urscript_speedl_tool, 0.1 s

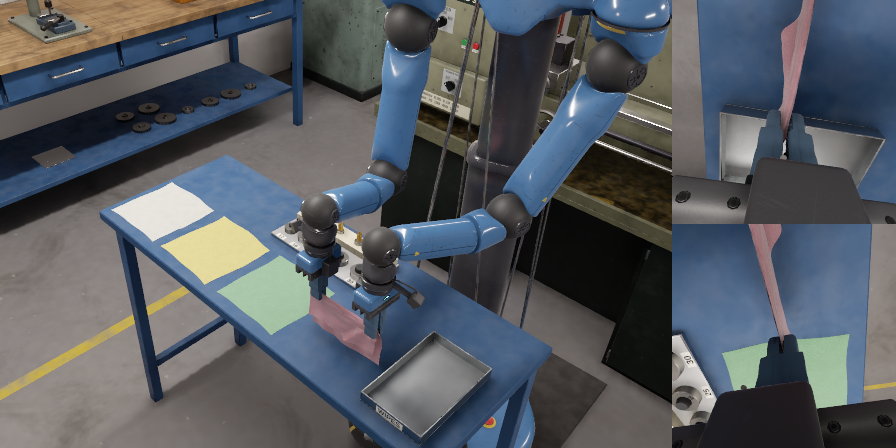R -12 1024 1127, 0 100 0, -70 0 -72, 2. L 107 1023 1012, 0 100 0, 70 0 71, 8. Base. Camera 1141, 2 59 80, 100 -3 0

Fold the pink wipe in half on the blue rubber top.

speedl(in_tool([0.002, -0.034, 0.023, 0.00, 0.00, 0.00]), a=5) # right
rq_move(255) # right
speedl(in_tool([0.000, 0.035, 0.019, 0.00, 0.00, 0.00]), a=5) # left
rq_move(234) # left
set_base([0.000, 0.000, 0.00])
